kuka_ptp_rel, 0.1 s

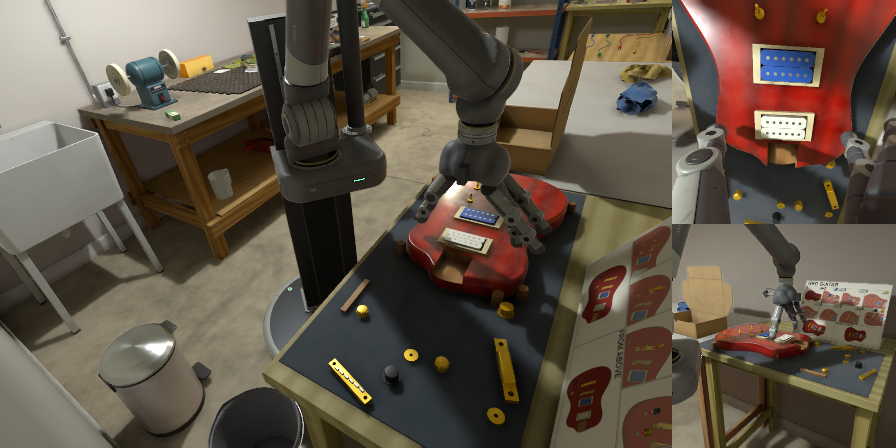R joints -11 15 18 112 -23 64 -28, 486 212 951, 0 0 -100, 74 67 0, 152, tips 0 -91 177, 30 125 157, 0 90 179, -30 125 157. Torso joints 674. Base. Camera 995 -121 1386, -81 13 -58, 24 96 -11

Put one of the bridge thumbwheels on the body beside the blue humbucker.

PTP_REL {A1 0.13, A2 0.00, A3 -0.04, A4 -0.04, A5 0.01, A6 0.03, A7 -0.19}
SET_thumb({thumb_x 0.0, thumb_y 3.0, thumb_z -0.7})
SET_middle({middle_x 0.0, middle_y -3.6, middle_z 0.2})
